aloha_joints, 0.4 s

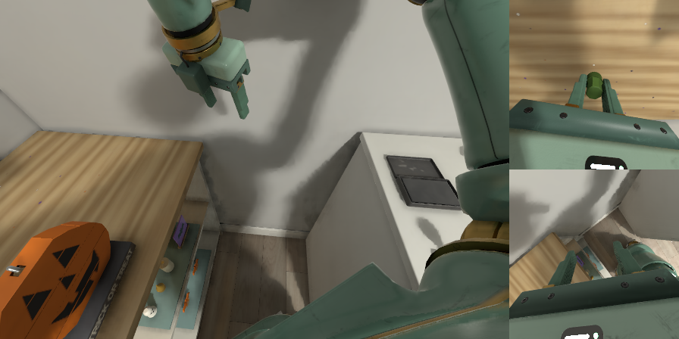R joints 132 25 -100 104 -121 123 88, 498 -134 247, 19 -27 -94, -83 -55 -1, 64. L joints 121 83 -97 114 138 -122 116, 424 428 163, 1 0 -100, -68 73 -1, 26. Torso joints 229. Base. Camera 182 -34 457, 56 -28 -78, -45 -89 0
[2.113, 1.454, -1.698, 1.985, 2.411, -2.132, 2.019, 0.23, 2.308, 0.443, -1.751, 1.809, -2.120, 2.154, 1.532, 0.58, 0.229, 0.000, 0.000, 0.000]

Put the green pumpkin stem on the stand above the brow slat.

[2.241, 1.293, -1.718, 2.174, 2.581, -2.149, 2.331, 0.15, 2.310, 0.444, -1.750, 1.809, -2.119, 2.155, 1.531, 0.58, 0.229, 0.000, 0.000, 0.000]
